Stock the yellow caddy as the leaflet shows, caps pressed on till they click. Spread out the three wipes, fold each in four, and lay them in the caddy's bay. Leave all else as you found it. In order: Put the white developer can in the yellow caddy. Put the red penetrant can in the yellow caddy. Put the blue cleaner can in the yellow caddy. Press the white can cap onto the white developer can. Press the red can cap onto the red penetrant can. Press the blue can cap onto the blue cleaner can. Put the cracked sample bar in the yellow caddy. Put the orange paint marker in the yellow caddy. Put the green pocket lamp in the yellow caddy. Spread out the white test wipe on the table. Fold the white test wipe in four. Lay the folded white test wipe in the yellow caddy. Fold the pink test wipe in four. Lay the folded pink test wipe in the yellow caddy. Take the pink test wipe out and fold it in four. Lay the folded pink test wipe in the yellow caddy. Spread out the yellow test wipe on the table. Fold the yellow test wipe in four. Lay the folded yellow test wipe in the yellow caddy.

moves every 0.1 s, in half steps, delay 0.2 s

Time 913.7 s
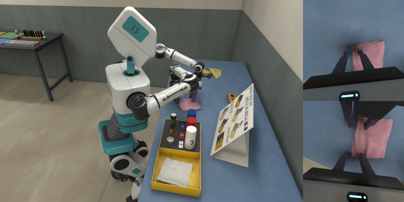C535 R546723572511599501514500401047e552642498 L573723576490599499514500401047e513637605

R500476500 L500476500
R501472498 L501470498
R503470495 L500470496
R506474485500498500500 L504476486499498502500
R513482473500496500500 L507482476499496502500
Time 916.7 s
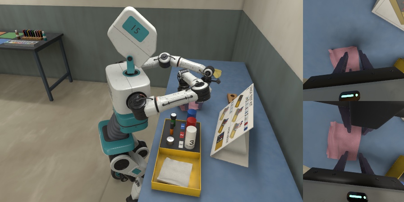C535 R558718546512599504518502402044e561639470 L580718551485599499518502402044e521644579

hold
R500502500500500500505 L500502500
R501506503 L500504500
R501510503 L500508500
R499512502 L501512498
R499514502 L501514498
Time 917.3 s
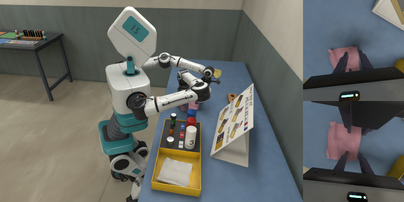C535 R558719547513599504518502402044e561639471 L580719551485599499519502402044e521644580

R499514502 L501516498
R501514503 L500514500
R499512502 L500512500
R499508502 L500508500
L500504500
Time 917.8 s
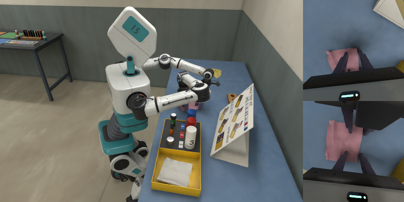C535 R558723547513599505518502402049e561641472 L580723550485599499519502402044e522646579

R500506500
hold
hold
R500506500500500500488 L500504500500500500489
hold
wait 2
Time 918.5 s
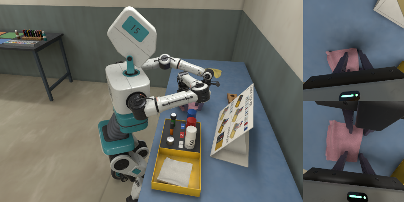C535 R558723547513599505518503402049e561641471 L580723550486599500519503402044e522646579

hold
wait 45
R500506496497500501490 L501504498499500502490
R500506496497500501490
R501506498498500499490
hold
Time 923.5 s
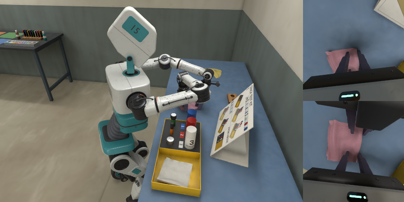C535 R558723548512599505518503402037e561641471 L581723550485599500519503402033e522647579

hold
L500504500500500500497
R500508496499500502496
L500504500
hold
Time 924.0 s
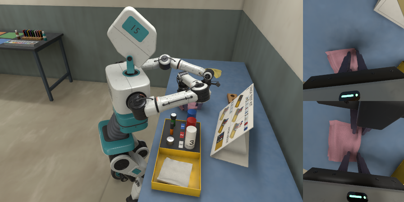C535 R558723548513599505518503402027e561641471 L580723550485599500519503402022e522646579

hold
hold
hold
R501506498498500499490 L500504500499500502490
R501508498498500499490
R500508500497498501495
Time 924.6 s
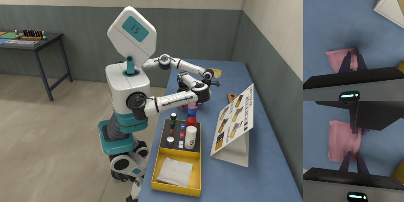C535 R558723548512599506518503402017e561641471 L581723550485599500519503402022e522647579

hold
L502506501500500500497
hold
hold
R498508499500500500500
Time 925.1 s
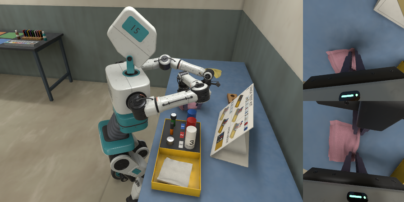C535 R558723547512599505519502402013e561641471 L580723550485599500519503402013e522647578

R498508499500500500494 L500504500500500500493
R498508499500500500494 L500504500500500500493
hold
R500508500499500502500
hold
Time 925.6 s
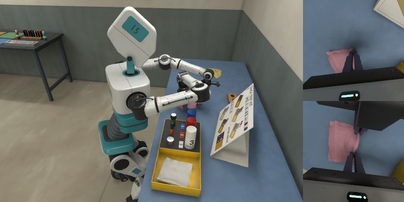C535 R558723547513599505519503402008e561641471 L580723550485599500519503402006e522647578

hold
R498508499
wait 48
R497504501 L501500503
R499500502 L501496503
R499496502 L501494503
R499492502 L502490504
R498486503500500500495 L500486504498500499490
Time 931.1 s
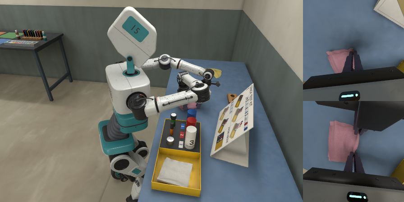C535 R558722548512599505518503402004e561641471 L580722550485599500519503402006e522646579

R499484506 L499482506
R498482508 L500480507
R497478510497500501500 L499478509
R497476510 L498478511
R497476512 L497476512497500501500
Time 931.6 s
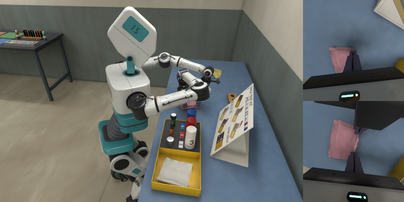C535 R557718549512599505518502402002e560639473 L580718552485599499519502402003e521643581

R497476512 L497476512
R497474512497500501500 L497474512
R496474511 L496474511
R494472510498498499500 L494472510497498501500
R492468507500494500500 L491468511497496501500e488472516
